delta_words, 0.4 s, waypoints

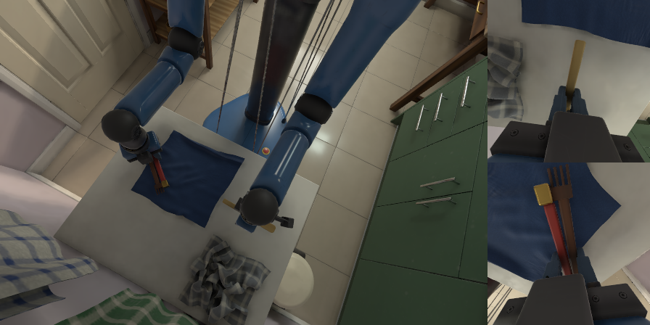R -237 697 226, 0 100 0, -92 0 -40, 29. L 70 680 48, 0 100 0, 49 0 87, 13. Base. Camera 1521, 8 95 30, 100 -8 0

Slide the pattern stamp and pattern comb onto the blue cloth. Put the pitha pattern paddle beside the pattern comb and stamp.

R right 26 near 18 ccw 16 close 29 L left 10 up 3 away 7 close 12 B500500500
